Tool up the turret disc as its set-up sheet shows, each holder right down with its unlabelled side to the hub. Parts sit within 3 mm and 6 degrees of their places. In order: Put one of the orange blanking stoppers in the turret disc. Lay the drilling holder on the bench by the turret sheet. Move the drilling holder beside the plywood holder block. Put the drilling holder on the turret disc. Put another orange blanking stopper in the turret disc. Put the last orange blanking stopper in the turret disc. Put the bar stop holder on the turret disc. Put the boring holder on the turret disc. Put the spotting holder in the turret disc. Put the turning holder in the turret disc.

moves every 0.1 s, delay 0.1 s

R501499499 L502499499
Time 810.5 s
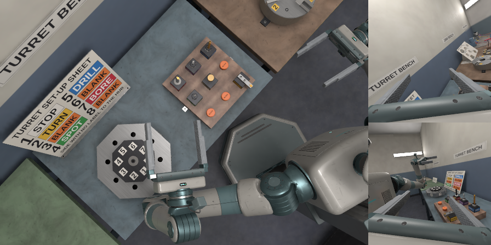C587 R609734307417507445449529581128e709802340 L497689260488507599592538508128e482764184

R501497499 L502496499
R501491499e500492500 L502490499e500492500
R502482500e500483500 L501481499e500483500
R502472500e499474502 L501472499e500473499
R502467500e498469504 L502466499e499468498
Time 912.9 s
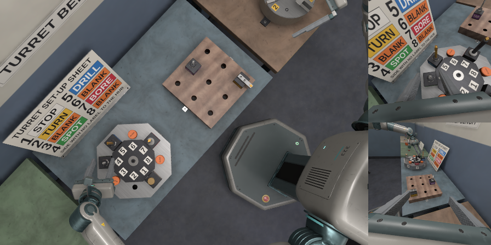C587 R589736352426557466458500591128e690763359 L429772228497583556600500506060e496706135

L538453522501494500500
L548464529501492500500e507474487
L556478533502491500500e506476490
L559488535502490500500e504479495
L561495536502490500500
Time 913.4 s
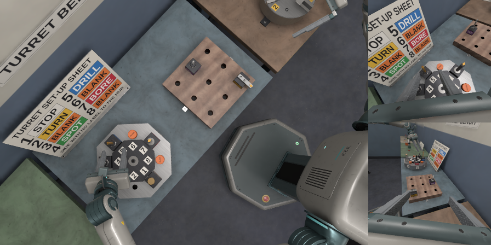C587 R589736352426557466458500591128e690763359 L445757238491582556599501515060e498696130

L562498537502490500500
L562500538502490500500
L563501537502490500500
L563501537502490499500e493486530
L562501537502490499500e492486535
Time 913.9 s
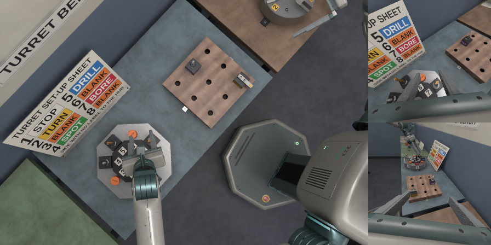C587 R589736352426557466458500591128e690763358 L469757254482581556596501529060e498689133

L562500537502490500500
L562501536502490500500
L562501536502490500500
L561501536502490500500e492496562
L561501537502490500500e494496569
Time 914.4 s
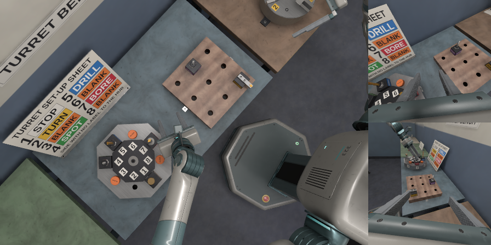C587 R589736353426557466458500591128e690763358 L494758269474580554591501542060e495685149

L561501537502490500500e498496576
L562501536502490500500e502498581
L561501536502489501500e506500585
L561501535502490501500e514499589
L561501535501490501500e520501591
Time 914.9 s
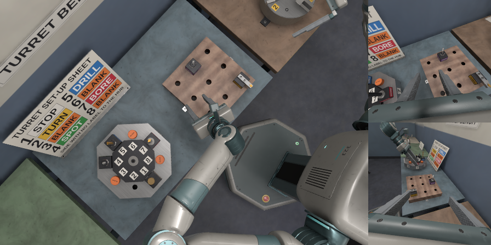C587 R589736353426557466458500591128e690763359 L518759285466579551584500555060e493684179

L562501535501490500500e527500590
L562502535501490500500e533502589
L561504535502490501500e539504587
L560508535502490501500e543509583
L558517533501490501500e547516579
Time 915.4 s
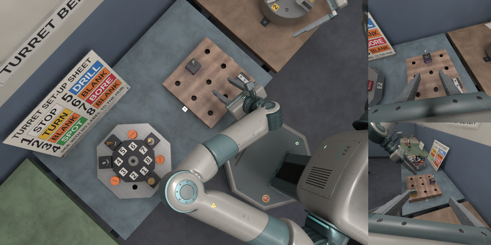C587 R589736353426557466458500591128e690763359 L542760300458578547575500566060e504684215

L555526530501491501500e548524572
L545536524501493501500e541532558
L534542518501495500500e534535544
L521541511501497500500
L512533505
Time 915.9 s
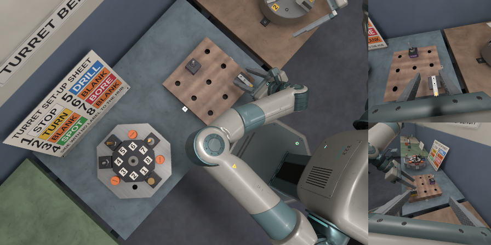C587 R589736353426557466458500591128e690763359 L560773311452577543567501574060e520693242

L505523501
L503514500
hold
L501502499
hold
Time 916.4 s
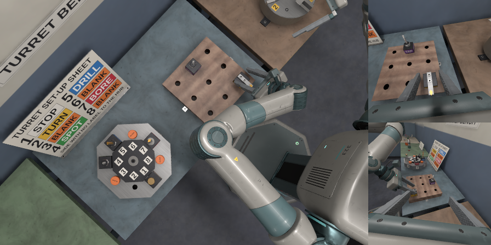C587 R589736353426557466458500591128e690763359 L562781312452577543567500574060e524700247

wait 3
L500499498
L499500498
hold
hold
L500499498
hold
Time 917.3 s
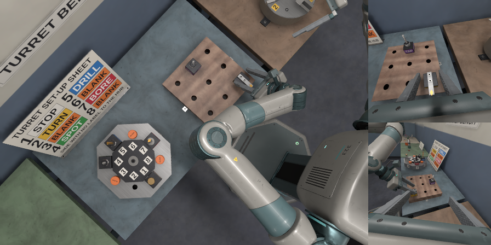C587 R589736353426557466458500591128e690763359 L562781312452577543567500574060e523700246

hold
L501507498500499500500
L501515498
L501522498
L500524498
L500520498
L500514498e502508502
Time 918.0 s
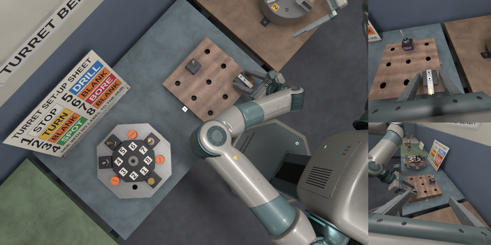C587 R589736353426557466458500591128e690763359 L562787312452577542566500575060e524705247

L501507499
hold
hold
L501499499501500500460
L500499498501500500460
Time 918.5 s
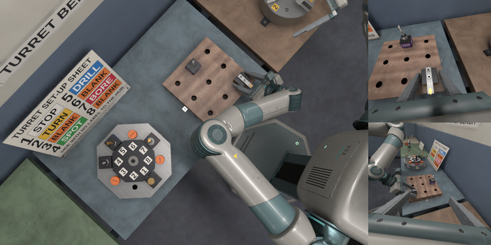C587 R589736353426557466458500591128e690763359 L562791312452577542566500575060e524707248

L501499498500500500460
L501499498500500500490
L501498498500500500490
L501491498500500500490
L500482498
L500469499
L499460498501500500500
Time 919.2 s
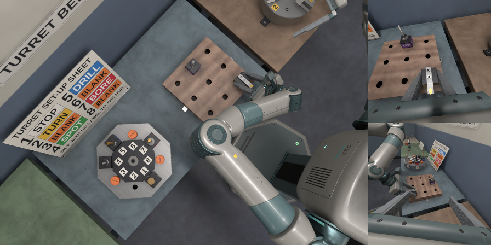C587 R589736353426557465458500591128e690763359 L562789312452577542566500575047e524706247

L496455493501501500500e491469489
L489456487501503500500e485467481
L477462475501505501500e474469468
L467469465501507501500e463473453
L458475456500508501500e455477439
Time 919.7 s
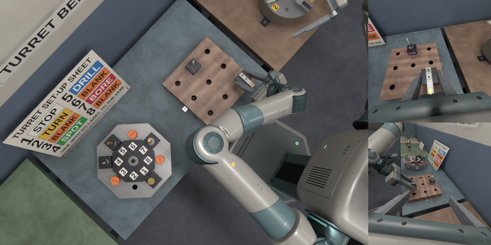C587 R589736353425557465458500591128e690763359 L559774309453577544568500573047e519695241

L454479451500510500500e455478428
L452483449500510500500e455483419
L451485449500510500500e459484412
L451486448500510501500e464487406
L451486448500510501500e470488400
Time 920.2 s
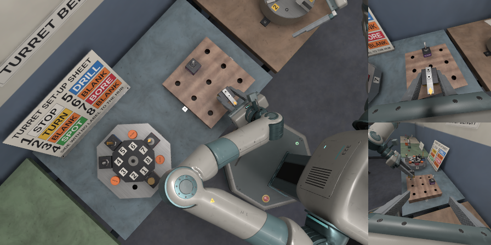C587 R589736353425557465458500591128e690763359 L541767290460577550577499563047e502687212

L451486447500510501500e478489395
L451486447500510500500e486491390
L452486448500511500500e495492389
L452486448500511500500e504494389
L452486448500510501500e512495394
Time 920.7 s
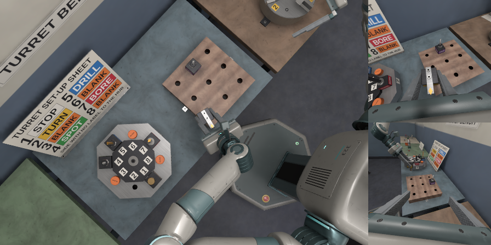C587 R589736353425557465458500591128e690763358 L521762270467577555586500551047e493683170

L451486448501510501500e520497398
L451486448501510501500e526498405
L451486448501510501500e530501414
L451485448501510501500e532509421
L451485448500510501500e531516432
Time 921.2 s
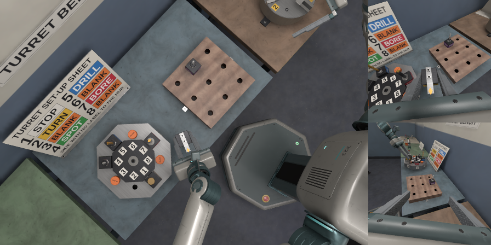C587 R589736352425557465458500591128e690763358 L502758249476577559592500538047e501682130

L451485448500510501500e530518441
L451486448501511501500e528518451
L452486448501511501500e526516458
L452486448501511501500
L452490449501511501500
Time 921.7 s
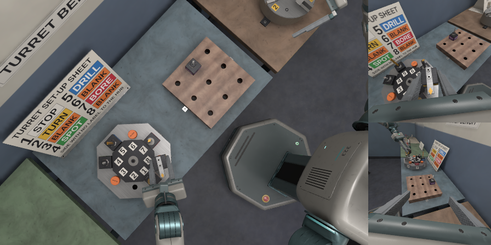C587 R589736352426557466458500591128e690763358 L482754228485577562597499525047e514688105

L452496449500511501500
L455508452500510501500
L459520456500509501500
L469534465500507501500
L478543475500505501500e495512504
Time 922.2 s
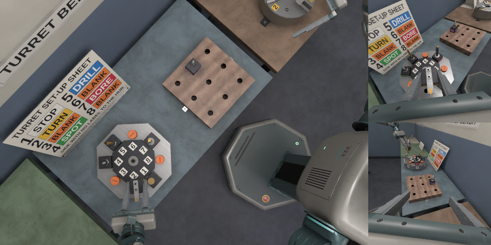C587 R589736352426557466458500591128e690763359 L463755208494577564599499510047e518695098

L488542485500503501500e494508506
L495534493e494507506
L499521497e495505505
L501511498
L502504499
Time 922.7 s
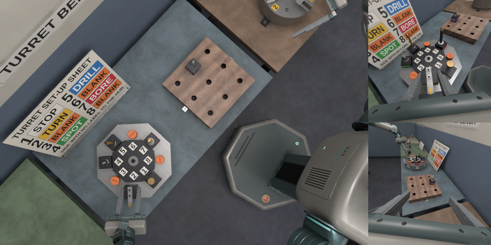C587 R589736352426557466458500591128e690763359 L457771202496577564600500506047e517700099

hold
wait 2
L501497499
hold
L501499500
L502503501501500499500
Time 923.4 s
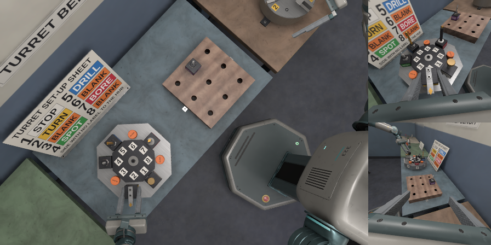C587 R589736352426557466458500591128e690763358 L457772202496577564600500506047e517700099

L502508502
L502512501
L502517500
L502522500
L502523499
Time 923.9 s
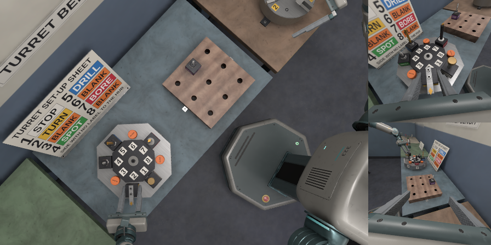C587 R589736352426557466458500591128e690763358 L457777202497576564600499506047e516701100

L501521499
L501514499
hold
hold
hold
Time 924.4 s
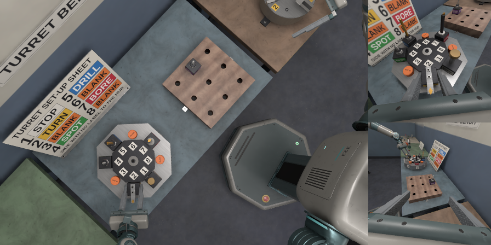C587 R589736352426557466458500591128e690763358 L457785202497576565600500506047e515704101

hold
L501501500500500499513
L501500500
L501499500
L502497500
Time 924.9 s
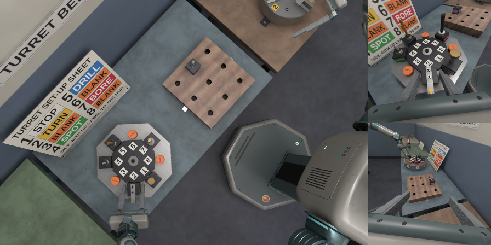C587 R589736352426557466458500591128e690763358 L457785202497576564600499506060e514704101

L502493498
L502488496
L501478491
L502469487
L501458481
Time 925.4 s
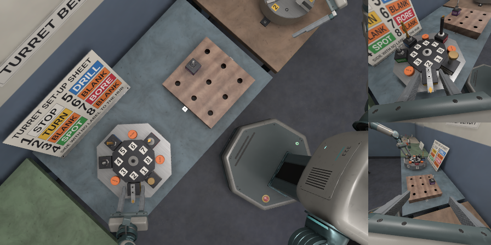C587 R589736352426557466458500591128e690763358 L457781201497576564600499506060e515703100

L502452476e516491483
L502447472
L503446471
L503451473
L503457476
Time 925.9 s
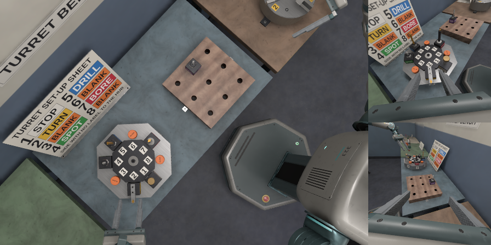C587 R589736352426557466458500591128e690763358 L457762191497576565600499506060e522701093

L502467481
L502476486
L501486492
hold
hold
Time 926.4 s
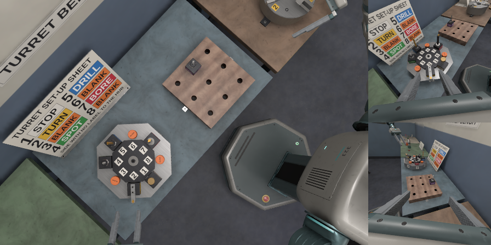C587 R589736352426557466458500591128e690763358 L458751185497576565600499506060e527701089

L501498499
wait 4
L502499501
hold
hold
hold
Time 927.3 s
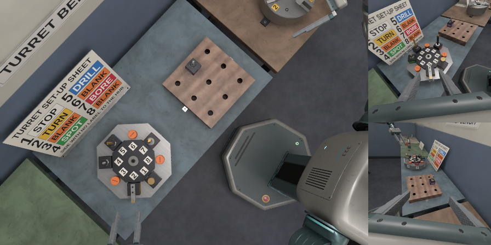C587 R589736352426557466458500591128e690763358 L458750185497576565600499506060e527701089

hold
hold
hold
hold
hold
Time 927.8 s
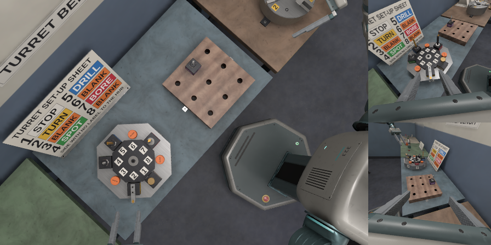C587 R589736352426557466458500591128e690763358 L458750185497576565600499506060e527701089

hold
hold
hold
hold
hold
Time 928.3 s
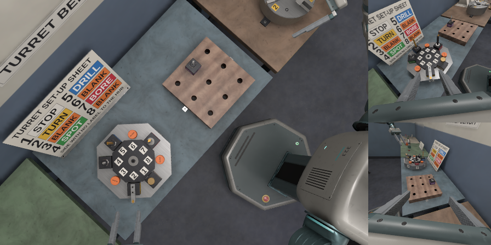C587 R589736352426557466458500591128e690763358 L458750185497576565600499506060e527701089

done
